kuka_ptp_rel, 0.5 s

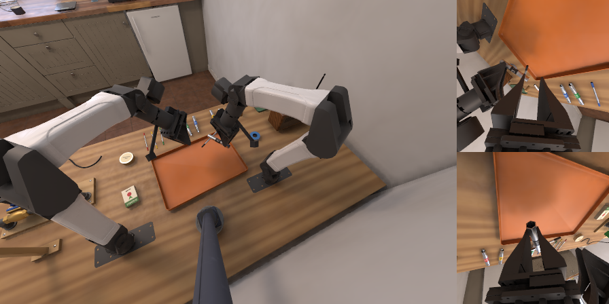R joints 23 -19 123 60 72 -1, 231 -171 112, 11 38 -92, -47 83 29, 15. L joints 42 14 89 55 58 0, 278 -20 148, -12 -61 -78, 72 49 -49, 30. Camera -98 -28 630, 48 -22 -85, -42 -91 0

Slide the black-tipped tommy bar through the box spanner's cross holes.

R: GRIP(5.5)
L: PTP_REL {A1 -2.34, A2 -15.09, A3 10.10, A4 4.02, A5 9.78, A6 -1.43}
L: GRIP(29.2)
